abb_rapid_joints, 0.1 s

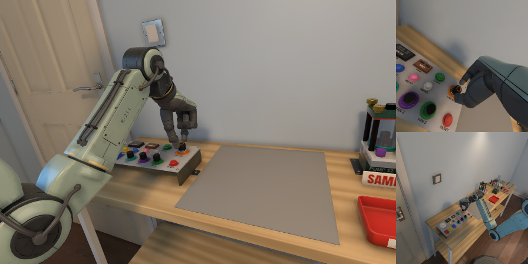R joints -14 10 120 6 -94 -8, 567 164 91, 0 0 -100, 91 42 0, 17, tips 20 31 148, 21 79 150, 8 54 76, -13 52 68. Torso joints 588. Camera 244 -345 333, 57 74 -35, 76 -64 -12
MoveAbsJ [-14.0,10.4,120.3,6.3,-94.0,-8.4], vmax, fine, tool0;
g_MoveTo 16.6;
Set_thumb [20.0,30.7,148.4];
Set_index [21.2,79.2,150.3];
Set_middle [8.2,53.7,76.2];
Set_ring [-13.3,51.8,67.7];
Set_torso [587.8];

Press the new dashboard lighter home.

MoveAbsJ [-13.4,9.5,123.1,6.7,-96.0,-8.6], vmax, fine, tool0;
g_MoveTo 16.3;
Set_thumb [20.1,31.4,148.5];
Set_index [20.3,80.6,150.3];
Set_middle [8.2,53.6,83.6];
Set_ring [-13.3,48.5,75.6];
